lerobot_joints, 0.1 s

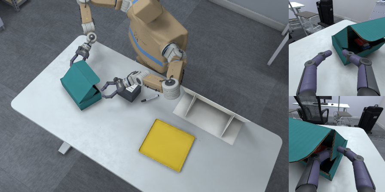R joints 112 34 -127 116 0 -46 -157, 569 -105 115, 83 42 -35, 46 -89 1, 0, tips 0 -8 145, 0 7 145. L joints 120 46 -124 135 -24 -52 -137, 503 168 130, 83 -34 -44, -36 -93 4, 26, tips 0 21 146, 0 -21 147. Torso joints 313. Base. Camera 884 1025 1602, -33 -41 -85, -82 57 5
{"right_j1.pos": 111.9, "right_j2.pos": 33.7, "right_j3.pos": -127.4, "right_j4.pos": 115.6, "right_j5.pos": -0.1, "right_j6.pos": -46.1, "right_j7.pos": -156.7, "right_grip.pos": 0, "right_thumb_x.pos": 0.0, "right_thumb_y.pos": -8.3, "right_thumb_z.pos": 145.4, "right_index_x.pos": 0.0, "right_index_y.pos": 6.9, "right_index_z.pos": 145.2, "left_j1.pos": 120.5, "left_j2.pos": 45.9, "left_j3.pos": -123.7, "left_j4.pos": 134.6, "left_j5.pos": -24.5, "left_j6.pos": -51.6, "left_j7.pos": -136.6, "left_grip.pos": 20, "left_thumb_x.pos": 0.0, "left_thumb_y.pos": 21.2, "left_thumb_z.pos": 145.7, "left_index_x.pos": 0.0, "left_index_y.pos": -20.9, "left_index_z.pos": 146.5, "t1.pos": 313.2, "forward.pos": 0.0, "left.pos": 0.0, "turn_left.pos": 0.0}

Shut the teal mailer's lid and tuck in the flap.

{"right_j1.pos": 112.0, "right_j2.pos": 33.7, "right_j3.pos": -127.3, "right_j4.pos": 115.3, "right_j5.pos": -0.4, "right_j6.pos": -45.3, "right_j7.pos": -156.6, "right_grip.pos": 0, "right_thumb_x.pos": 0.0, "right_thumb_y.pos": 7.6, "right_thumb_z.pos": 136.5, "right_index_x.pos": 0.0, "right_index_y.pos": -14.2, "right_index_z.pos": 134.1, "left_j1.pos": 126.8, "left_j2.pos": 47.3, "left_j3.pos": -121.4, "left_j4.pos": 124.5, "left_j5.pos": -33.7, "left_j6.pos": -28.9, "left_j7.pos": -129.4, "left_grip.pos": 21, "left_thumb_x.pos": 0.0, "left_thumb_y.pos": 21.9, "left_thumb_z.pos": 145.7, "left_index_x.pos": 0.0, "left_index_y.pos": -21.3, "left_index_z.pos": 146.7, "t1.pos": 312.2, "forward.pos": 0.0, "left.pos": -0.1, "turn_left.pos": 0.0}
